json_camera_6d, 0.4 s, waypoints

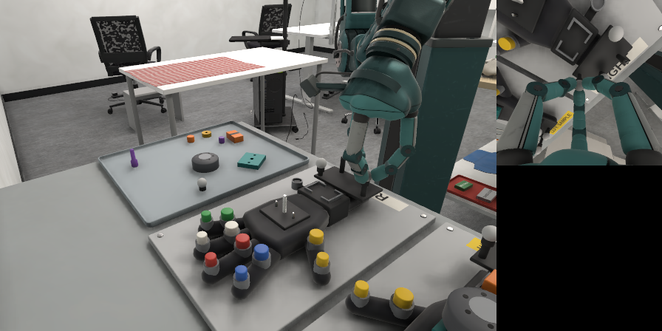R 175 7 488, 3 88 47, 74 -33 58, 9, tips 0 -13 152, 12 7 152, -10 6 151. Base. Camera 332, -3 -88 -47
{"arm": {"position": [0.175, 0.007, 0.488], "rotation": [-0.672, -0.332, 0.662, 0.740, -0.334, 0.583], "gripper": 0.009, "thumb": [0.000, -0.013, 0.152], "index": [0.012, 0.007, 0.152], "middle": [-0.010, 0.006, 0.151]}, "base": [0.000, 0.000, 0.000]}

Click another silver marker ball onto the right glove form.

{"arm": {"position": [0.175, 0.006, 0.487], "rotation": [-0.672, -0.332, 0.662, 0.740, -0.333, 0.584], "gripper": 0.016, "thumb": [0.000, -0.016, 0.152], "index": [0.015, 0.009, 0.152], "middle": [-0.014, 0.008, 0.152]}, "base": [0.000, 0.000, 0.000]}
